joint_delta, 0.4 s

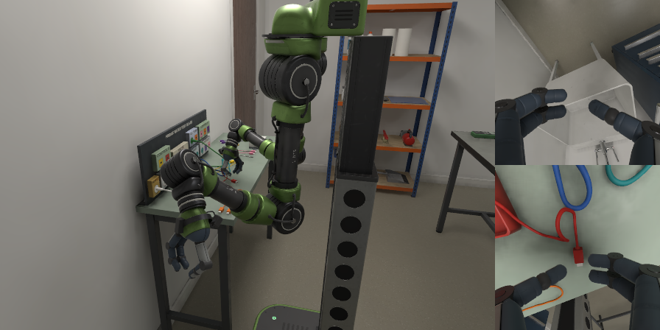R joints 33 2 103 42 -111 98, 419 -360 901, -10 4 -99, -42 -91 0, 26, tips 0 -22 129, 12 21 131, -12 21 131. L joints 43 -5 135 -53 -115 -100, 253 520 1052, 9 28 -96, -85 52 7, 27, tips 0 22 129, 12 -21 131, -12 -21 130. Torso joints 703. Base. Camera -27 1039 1544, 24 -90 -37, -97 -26 0

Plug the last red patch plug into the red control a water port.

R501497468491522470499t500500500i500500500m500500500 L500500500500500500501t500501501i500499500m500500500 B500500500
